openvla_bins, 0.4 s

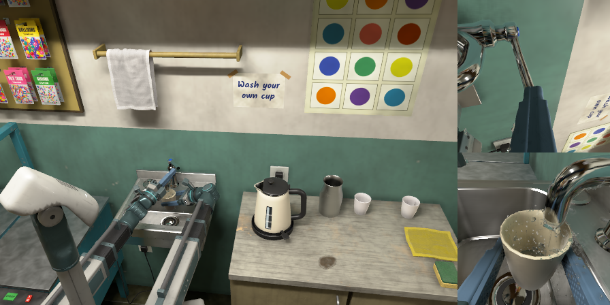R -280 215 1684, -85 17 50, 36 -52 78, 63. L -245 84 1610, 53 -65 54, -16 -71 -69, 0. Camera 1130, -3 -84 -54

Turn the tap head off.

128 128 128 128 128 128 167 151 128 127 128 128 128 5
